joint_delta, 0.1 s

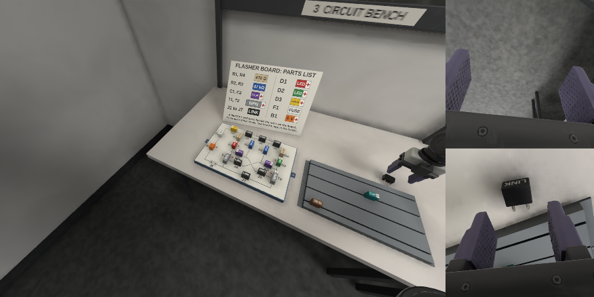R joints 66 113 -87 85 101 -72 -142, 189 -769 47, -1 0 -100, -92 -39 1, 55. L joints 116 62 -100 85 101 -104 64, 526 452 264, 0 0 -100, 64 -77 0, 94. Torso joints 230. Base. Head -25 52. Camera 228 -32 553, 56 -26 -79, -42 -91 0

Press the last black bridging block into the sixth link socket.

R499495487497502513498500 B500500500
